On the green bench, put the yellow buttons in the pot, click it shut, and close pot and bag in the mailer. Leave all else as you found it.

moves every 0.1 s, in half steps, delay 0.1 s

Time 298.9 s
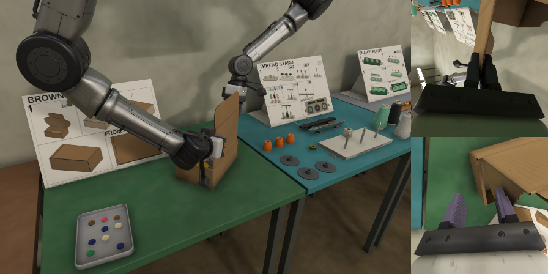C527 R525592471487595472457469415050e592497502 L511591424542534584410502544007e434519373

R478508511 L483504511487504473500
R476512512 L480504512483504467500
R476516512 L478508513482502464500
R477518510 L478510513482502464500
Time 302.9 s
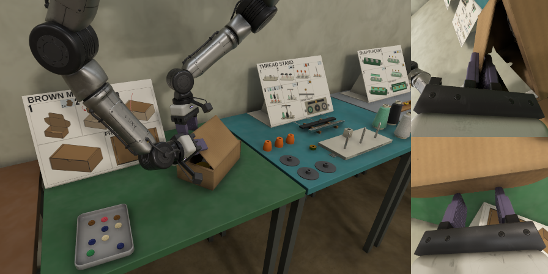C527 R487599450512599494454500411050e541504481 L499598430566523571441575530007e430515391

R516518495 L490504506498498490500
R512518495 L490506506497498487500e508506497
R508516497 L490508506496498487500e510508494
R504518500 L490510506494498486500e512508495
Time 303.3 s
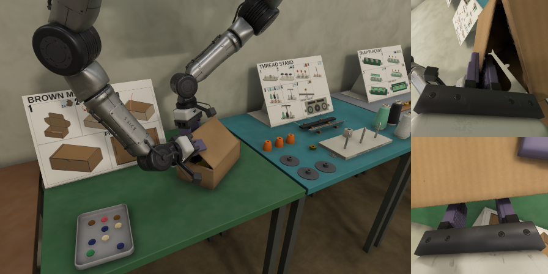C527 R489602449512599494454500411050e543506479 L498599431567521571446580528007e431516392

R500518500 L490512506492498485500e515508497
R496520503 L490512506493498483500
R493520505 L490512506493498483500
R492520507 L491512504493498483500
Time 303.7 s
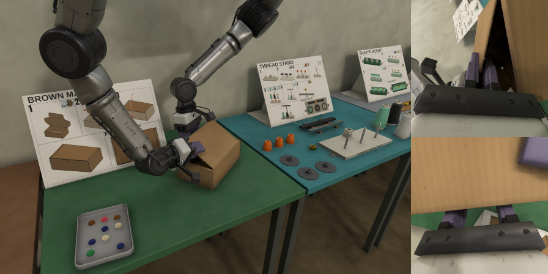C527 R488606450512599494455500411050e542508476 L497601431570517570456587522007e434518392

R490518506 L491512504494498486500
L494508504497498492500
R499504502 L496504503499498497500
hold
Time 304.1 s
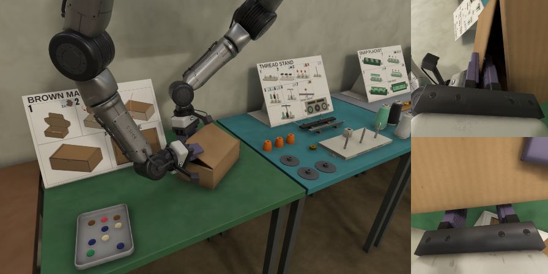C527 R486609451512599494455500411050e540509472 L496603432571514569464592518007e438519393

hold
R502486501
R501470503
R498452504
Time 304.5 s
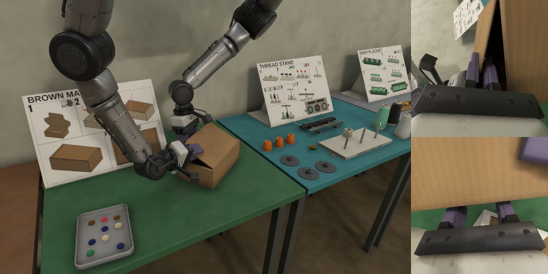C527 R486607451512599494455500411050e540508473 L496603432571514569464592518007e438519393

R501440503
R512444499503500504500
R532458494504500509500
R551478484507500513500
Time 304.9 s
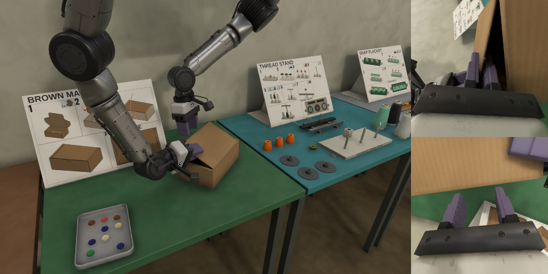C527 R488596451510599495455500411050e543504482 L496603432570514569464592518007e438519393

R558494483508500515500
R547508483505500512500
R530514490504500506500e522506505 L498502499502500501511
R511510497e506502501 L497506501
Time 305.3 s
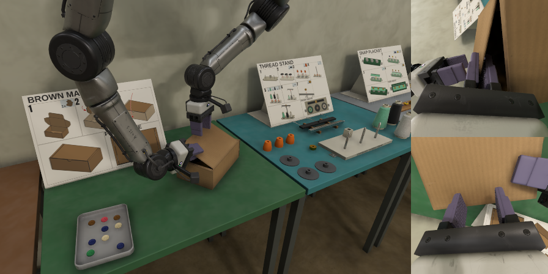C527 R498595448501600499455500411050e553504488 L496603432570514569464592517007e438519393

Re502500501 L495510502
L498504499
L500494496504500502500
L497490487
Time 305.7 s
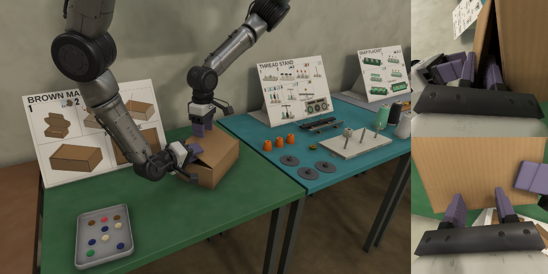C527 R499596448500600500455500411050e553505488 L496604432571514569464592518018e439520393

R500500500 L489496478502500501497
L482500461
R500504500 L475500449
R500512500 L464500430e478496446
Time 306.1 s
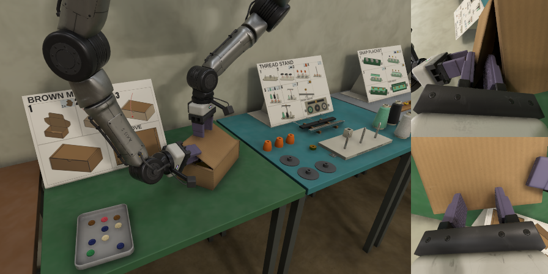C527 R499596448500600500455500411050e553505488 L493603427571514570464591518018e436519391

R497520501 L457500417e477494434
R496528500 L461500422
R495532502 L471498447
R494530504 L487500473
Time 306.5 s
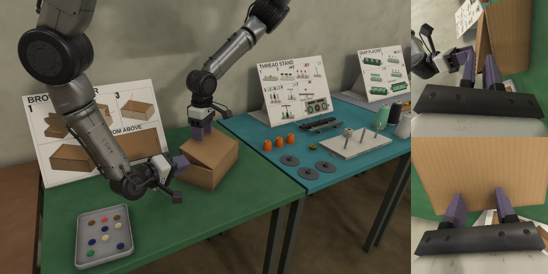C527 R498600448500600500455500411050e553506487 L485603411571514570464591518015e432518380

R494528504
R494528504 L500500500500500500503
R496526503
R497524501
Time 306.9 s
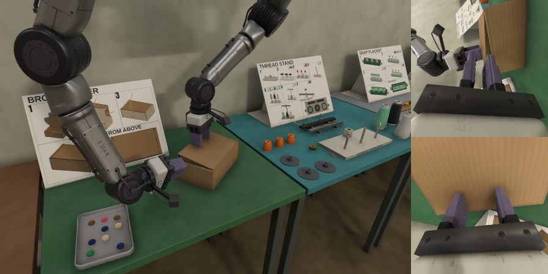C527 R497606449500600500455500411050e551508483 L484603409571514570464591519015e431517378

R499520502
R499518502
R500514500
R500510500
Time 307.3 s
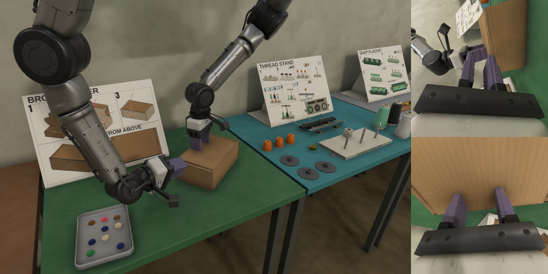C527 R496610449500600500455500411050e550510480 L484603409571514570464591518018e431517378

R500506500
R500504500
hold
hold
R500480500500500500520 L496492495500500500540
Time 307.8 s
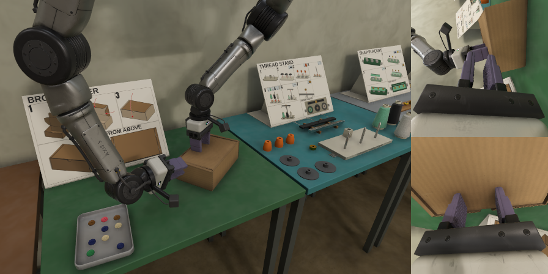C527 R496611449500600500455500411050e550510479 L484603409571514570464591519018e431517378

R500456500 L491480491500500500540
R499428502 L483468485500500500540
R499410502 L478460482500500500540
R497398501 L478456477500500500540
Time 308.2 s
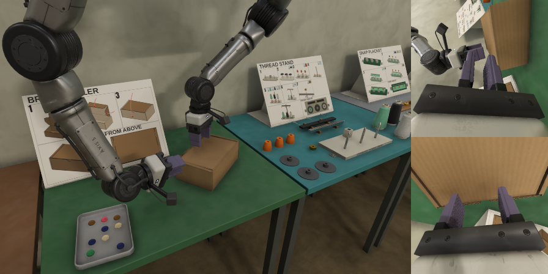C527 R497602449500600500455500411063e552507484 L482599407570514570464591518018e426514376

R498400499500500500500 L477458479500500500540
R500416500 L481466481501500498536
R500440500 L487474486
R502468501e496482516 L495486493
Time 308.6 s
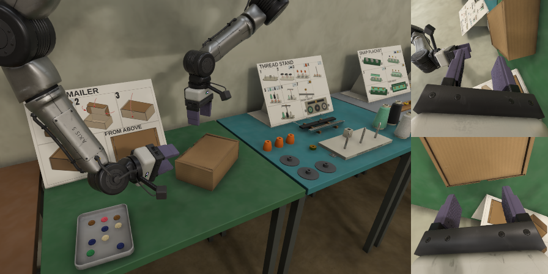C527 R496582449500600500455500411070e553499494 L478591403570514570464591518052e418507373

Re496490507
hold
hold
L500500500
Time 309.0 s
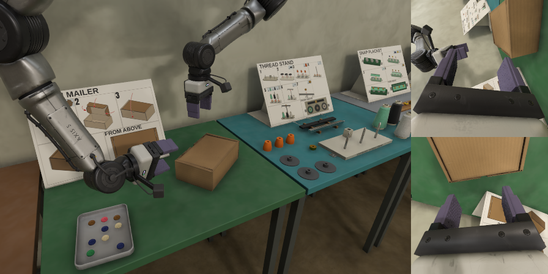C527 R496578449500600500455500411070e553496496 L477589402570514570464591519070e416506372

hold
hold
hold
hold
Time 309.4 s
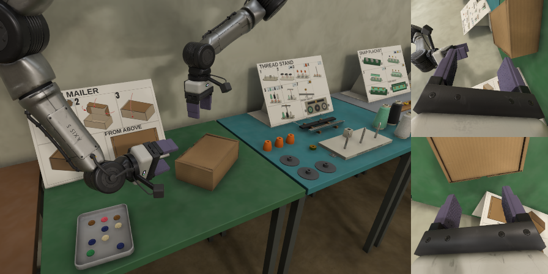C527 R496578449500600500455500411070e553497496 L477589402570513570464592519070e416506372

hold
hold
hold
hold
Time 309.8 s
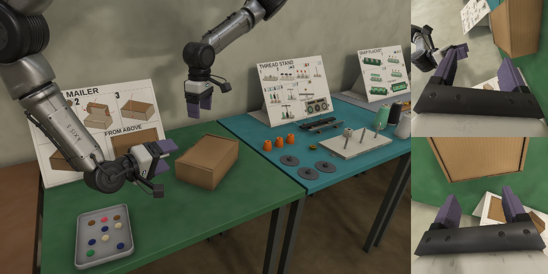C527 R496578449500600500455500411070e553497496 L477589402570513570464592519070e416506372

done
